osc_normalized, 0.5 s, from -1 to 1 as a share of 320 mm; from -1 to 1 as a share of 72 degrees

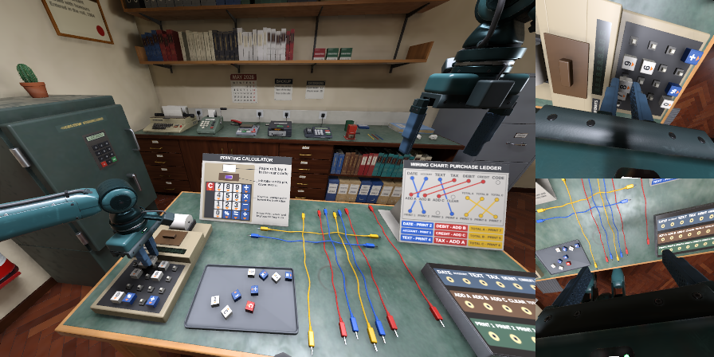R 462 -295 1197, 0 0 -100, 0 -100 0, 110. L 409 351 884, 1 0 -100, -100 4 -1, 19. Base. Camera 119 6 1319, 86 6 -51, 7 -100 0

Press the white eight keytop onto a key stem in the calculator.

[0.000, 0.000, 0.000, 0.000, 0.000, 0.000, -1.00, -0.001, 0.002, -0.046, 0.000, 0.000, 0.000, 0.76, 0.000, 0.000, 0.000]
